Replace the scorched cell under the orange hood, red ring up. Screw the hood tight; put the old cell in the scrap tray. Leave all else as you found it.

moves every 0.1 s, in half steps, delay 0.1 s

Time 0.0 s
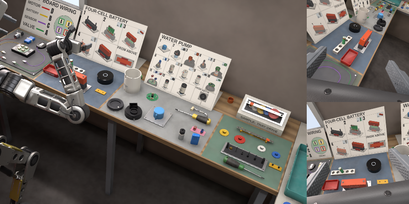C542 R442757624531539587594502465110e450793541 L346783682591539489489499401110e242805669

hold
R500494500 L500494500
R500480500e500480500 L500480500e500482500
R500464500e500464500 L500464500e500464500
R500454500e500454497 L500454500e500456500
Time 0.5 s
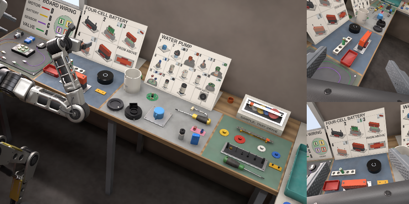C542 R442753624531539587594502465110e450790540 L346780682591539489489499401110e242803669

R500454500e500452497 L500454500e502456501
R500460500e500460503 L500458500e498458499
R500474500e499478507 L500472500e497466497
R500490500
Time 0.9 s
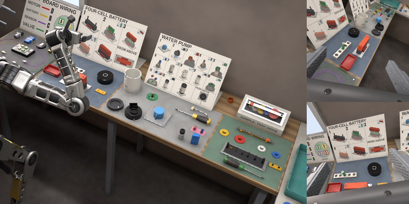C542 R442744624531539587594502465110e450780540 L346770682591539489489499401110e242793669

R500498500
hold
hold
hold
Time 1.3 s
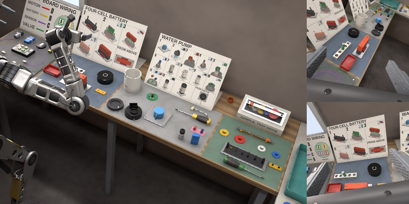C542 R442744624531539587594502465110e450779541 L346770682591539489489499401110e242791669

B500500499
B499500493
B496500483
B494500471
B492500461
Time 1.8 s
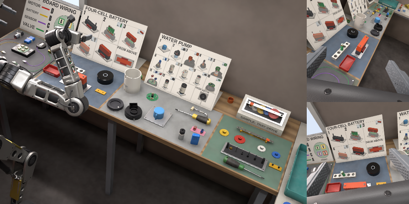C542 R443744621533539586593502463110e449779537 L348770681591539487486498401110e244791670

R501500498 L501500498 B490501451
B488501443
R500500497 L501500498 B487501436
B486501431
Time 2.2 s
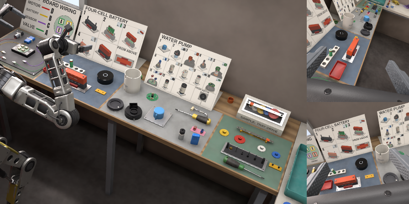C542 R446744599545539580587502450110e440780516 L361770673588539474472498404110e256791677

B485501426
B485501423
B484501422
R500500500 B484501423
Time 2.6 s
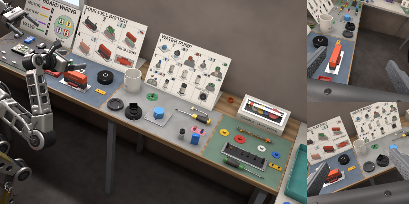C542 R445744566562539568573502432110e421780487 L379770657580539455451499413110e277792685

B485501424
B486501428
L500500500 B487501433
B488501440
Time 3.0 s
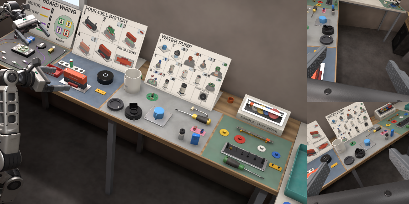C542 R436744533576539552556502417110e394780461 L393770636568539438433499426110e300792687

B489500448
B491500457
R502500501 B493500466
L500500503 B495500476
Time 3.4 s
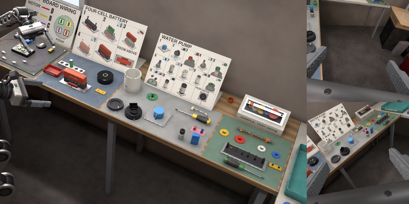C542 R425744511584539539542502409110e372780447 L399770620557539427421499438110e316792685

B498500488
R502500501 L500500503 B502500494
L500500503 B510500488
R502500501 B520500475
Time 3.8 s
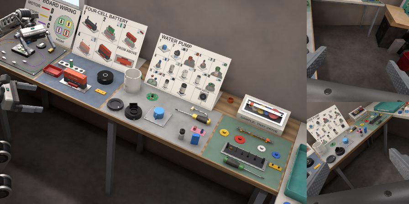C542 R421743506585539535537502407110e366780444 L401770616553539425419499442110e321791685

B531499462
R503502500 L504502498 B541498450
R501502498 B548497441
B553497433
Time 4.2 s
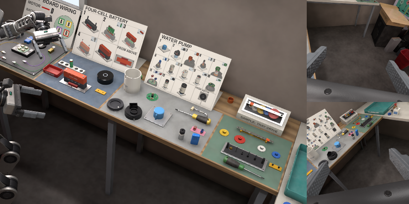C542 R427743497589539525527502404110e365779441 L418769608545539419413499451110e347791685

L501500498 B557496428
R500500497 B560496426
B560496426
B557496428
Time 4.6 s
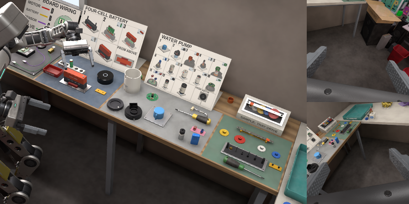C542 R435743476592539506506502400110e363780435 L451770587526539412404499471110e397791678

B553496433
B547497441
R500500500 B540498450
B531499461
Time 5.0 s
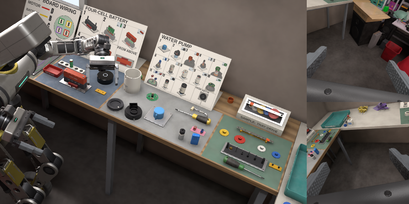C542 R439744456591539487485502401110e360780431 L477770561508539408400498491110e443792661

R499498502 B521500473
R500498503 B511500486
L496498505
hold
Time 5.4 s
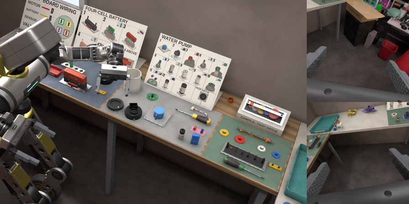C542 R440744447590539479476502403110e358779429 L486770548499539408400498500110e461791651

R499500502 L499500502
hold
hold
hold
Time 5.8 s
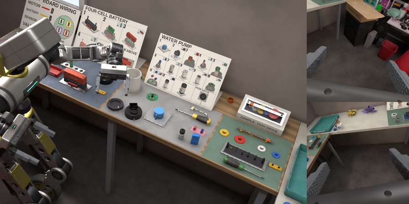C542 R439744447590539479476502403110e357779429 L486770549500539408400499500110e461791651

hold
B505500495
B518500481
B534499464
R504504495 B546498452
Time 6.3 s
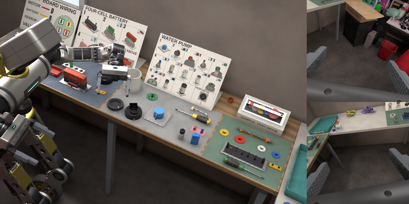C542 R439743445589538477474502403110e357779428 L488769546498539408400499502110e466791648

L502502494 B549498448
B544498453
B532499466
R499498502 B516499484
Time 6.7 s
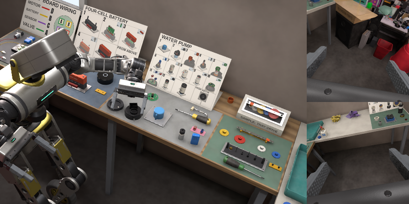C542 R441744428585539464460502408110e357780424 L504770520484539409401498517110e497791626

L498498506 B509500502
B518500516
B535501526
R511504496 L508504496 B548501532
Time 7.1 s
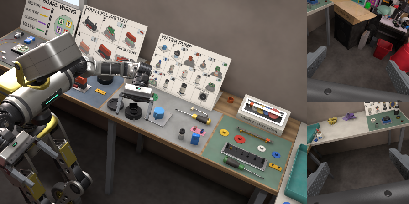C542 R445743425585538463459502409110e362779421 L509769517483539409402499518110e504791621

B552501534
B548501532
L499500502 B537501525
B522501515
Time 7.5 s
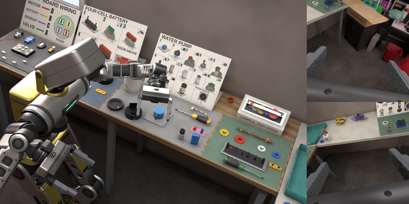C542 R477744419588539472469502405110e393779407 L531770517492539408400498508110e514791621

hold
L494496500
hold
hold
